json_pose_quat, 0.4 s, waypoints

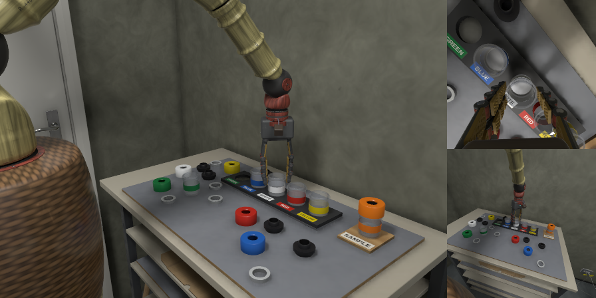R 737 -43 934, 1 -1 -100, 76 -65 1, 56. Base. Camera -14 -751 1360, 58 75 -31, 78 -62 -3
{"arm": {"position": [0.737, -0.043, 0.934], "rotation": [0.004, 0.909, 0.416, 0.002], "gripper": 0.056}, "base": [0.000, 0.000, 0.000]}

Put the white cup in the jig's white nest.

{"arm": {"position": [0.737, -0.043, 0.930], "rotation": [0.003, 0.912, 0.409, 0.003], "gripper": 0.072}}
